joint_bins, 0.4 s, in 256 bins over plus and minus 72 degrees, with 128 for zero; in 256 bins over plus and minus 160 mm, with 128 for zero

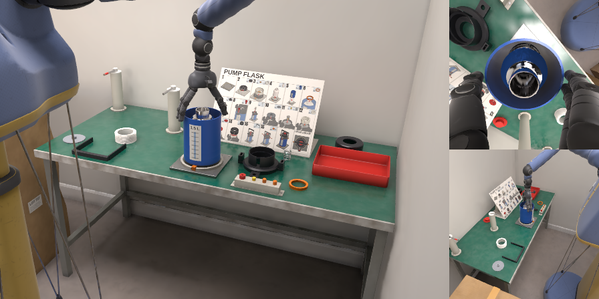R joints 98 50 -124 110 -61 -5 18, 674 -342 224, 1 0 -100, -64 77 0, 152, tips 0 -93 177, 15 90 178, -15 90 178. Torso joints 873. Base. Camera -838 -968 846, 85 30 -43, 34 -94 2

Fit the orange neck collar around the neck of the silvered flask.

129 128 128 129 127 128 128 255 128 128 127 128 128 128 128 129 127 128 128 128 128
